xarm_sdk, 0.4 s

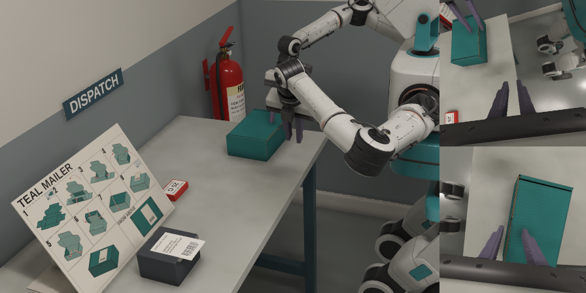R 523 -19 888, 11 17 -98, 99 0 11, 45. L 368 268 991, 13 -42 -90, -99 0 -14, 20. Base. Camera -100 1562 1698, 43 -78 -47, -90 -44 -9
right.set_servo_cartesian([523.2, -19.0, 888.0, 173.6, -9.9, 91.3])
right.set_gripper_position(296)
left.set_servo_cartesian([368.3, 267.8, 991.0, -171.3, -24.7, -93.5])
left.set_gripper_position(131)
base.move(0.0, 0.0, 0.0)

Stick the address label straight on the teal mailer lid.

right.set_servo_cartesian([498.2, -57.3, 932.0, 173.4, -12.6, 91.8])
right.set_gripper_position(295)
left.set_servo_cartesian([368.9, 343.8, 980.7, -161.1, -19.9, -94.4])
left.set_gripper_position(264)
base.move(0.0, -0.1, 0.0)
